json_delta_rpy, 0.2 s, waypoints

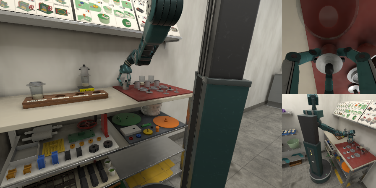R 388 -495 49, 0 0 -100, -97 -24 0, 45, tips 0 -30 152, 26 15 152, -27 16 152. Base. Camera 34 527 266, 21 -94 -26, -97 -22 3

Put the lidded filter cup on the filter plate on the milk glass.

{"arm": {"position": {"x": 1.1, "y": 4.1, "z": 12.8}, "grip": 0.20, "thumb": {"thumb_x": 0.0, "thumb_y": 10.4, "thumb_z": -3.5}, "index": {"index_x": -15.5, "index_y": -8.7, "index_z": -5.7}, "middle": {"middle_x": 15.0, "middle_y": -8.0, "middle_z": -6.0}}}
